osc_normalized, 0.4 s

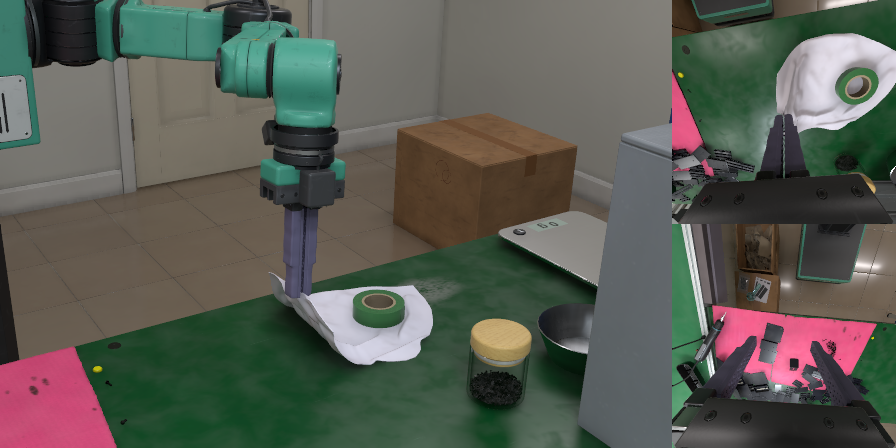R 397 -282 267, 0 0 -100, 0 100 0, 80. L 537 278 83, 8 -9 -99, 3 100 -9, 2. Camera 1280 -154 523, -77 50 -39, 53 84 2

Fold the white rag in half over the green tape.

[0.002, 0.002, 0.000, 0.000, 0.000, 0.000, -1.00, -0.005, 0.430, 0.115, -0.152, -0.122, -0.025, 1.00]
